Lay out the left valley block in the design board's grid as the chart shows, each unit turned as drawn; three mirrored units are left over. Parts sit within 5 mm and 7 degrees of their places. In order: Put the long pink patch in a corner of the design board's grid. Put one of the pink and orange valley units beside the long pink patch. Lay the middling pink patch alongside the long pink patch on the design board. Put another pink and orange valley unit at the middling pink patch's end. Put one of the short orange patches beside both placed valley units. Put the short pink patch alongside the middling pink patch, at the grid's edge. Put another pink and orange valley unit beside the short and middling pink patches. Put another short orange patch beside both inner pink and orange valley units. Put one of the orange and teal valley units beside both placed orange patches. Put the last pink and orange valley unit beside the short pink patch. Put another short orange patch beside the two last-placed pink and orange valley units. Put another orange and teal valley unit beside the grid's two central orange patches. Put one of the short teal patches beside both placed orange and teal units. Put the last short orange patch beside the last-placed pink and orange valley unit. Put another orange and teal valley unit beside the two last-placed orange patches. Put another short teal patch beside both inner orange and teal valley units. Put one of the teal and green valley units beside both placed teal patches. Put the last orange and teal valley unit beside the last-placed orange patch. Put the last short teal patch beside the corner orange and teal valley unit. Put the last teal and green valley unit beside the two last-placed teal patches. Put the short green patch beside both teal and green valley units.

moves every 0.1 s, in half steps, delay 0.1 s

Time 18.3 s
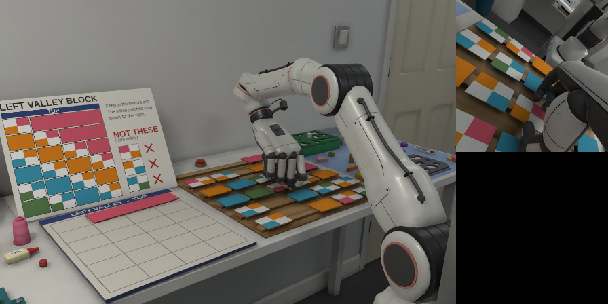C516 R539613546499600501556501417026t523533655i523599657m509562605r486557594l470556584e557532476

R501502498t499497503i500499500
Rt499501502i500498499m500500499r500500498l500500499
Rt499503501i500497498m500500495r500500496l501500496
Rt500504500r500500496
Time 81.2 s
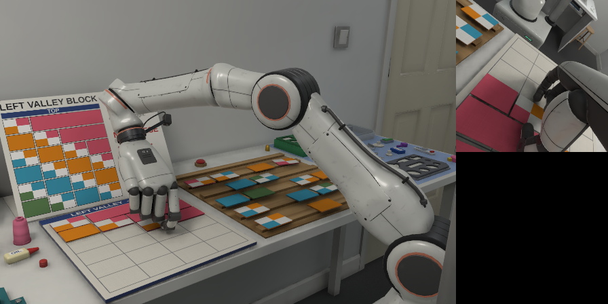C516 R460611486495600508560509421034t523529656i523605658m509563592r486560581l468559574e526532450

R506468511500492500500i499503506m500500508r499499506l501499504
R516468532500476500500i500498502m500500509r500499504l502497505
R522470554498460499500t500500502i500495499m500500507r500500503l501497504
R529480571499446497500t501500501r500500503l501498504
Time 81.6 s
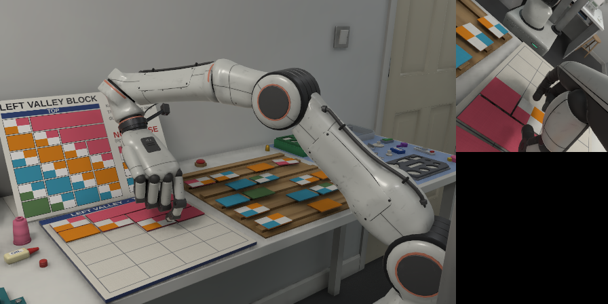C516 R462605492493600506573509432034t520528660i522606663m509562603r486558587l470555580e526533452

R532490579501440498500i500498499m500500503r500500503
R537496583501436496500t501500500r500500503l501501502
R539498588501432496500r500500503l501501502
R540498590501430496500l500501502
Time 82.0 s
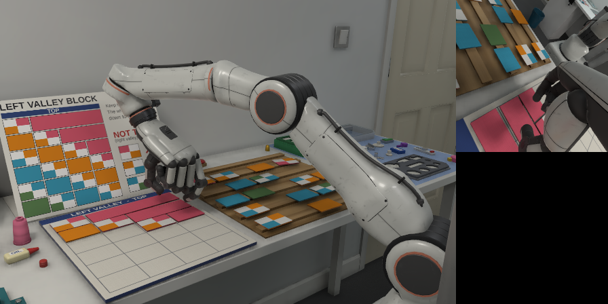C516 R469604510492600501596508474033t522528661i522604662m509562605r486558592l470555583e526535455

R542498591503430497500r500499502
R542498591503428497500
R542496591503428497500
R543496589504430500500
